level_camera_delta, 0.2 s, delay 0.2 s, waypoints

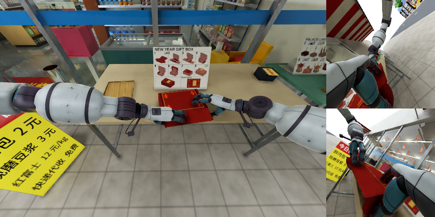R 230 481 428, -47 83 29, -71 -56 43, 103, tips 21 0 154, 30 124 155, 6 125 154. L 48 476 340, 45 84 31, -89 44 9, 100, tips 21 3 153, 30 -117 155, 6 -119 154. Base. Head 0 48. Camera 1345, 0 74 67, 100 0 0

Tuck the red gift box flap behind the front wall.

R500504500493499490502t500499500i500501500m500501500 L499501501499499503497t500499500i500502501m500501500 B500500500
